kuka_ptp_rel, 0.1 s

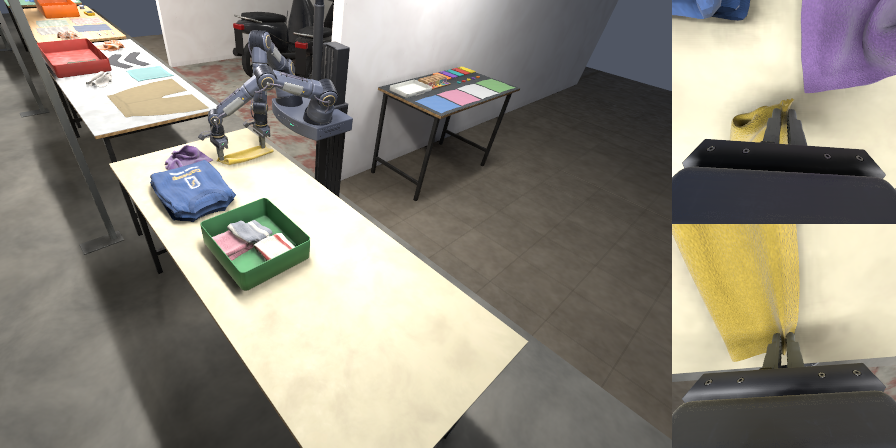R joints -42 64 -12 110 -16 19 51, 350 20 18, 0 0 -100, 0 -100 0, 7. L joints -18 77 -8 56 -14 53 25, 602 26 20, 0 0 -100, 0 -100 0, 9. Torso joints 576. Base. Camera 1264 1683 1045, -52 -56 -64, -77 63 8

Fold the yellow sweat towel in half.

R: PTP_REL {A1 -0.10, A2 -0.43, A3 0.03, A4 0.14, A5 0.04, A6 0.30, A7 -0.02}
R: GRIP(5.7)
L: PTP_REL {A1 -0.06, A2 -0.21, A3 0.01, A4 0.02, A5 0.02, A6 0.20, A7 -0.01}
L: GRIP(4.2)
